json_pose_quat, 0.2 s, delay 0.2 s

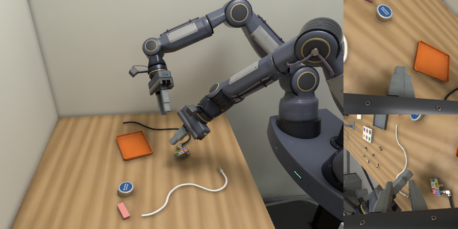R 573 -171 197, -2 73 -68, 23 -66 -71, 26. L 557 -108 110, 68 -9 -73, 30 -88 38, 0. Camera 729 657 723, -18 -82 -54, -98 22 -1
{"right": {"position": [0.573, -0.171, 0.197], "rotation": [0.396, -0.911, -0.112, -0.037], "gripper": 0.026}, "left": {"position": [0.557, -0.108, 0.110], "rotation": [0.128, 0.906, 0.212, 0.343], "gripper": 0.000}}

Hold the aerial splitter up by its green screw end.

{"right": {"position": [0.575, -0.171, 0.198], "rotation": [0.396, -0.911, -0.112, -0.035]}, "left": {"position": [0.547, -0.117, 0.107], "rotation": [0.096, 0.910, 0.218, 0.340], "gripper": 0.040}}
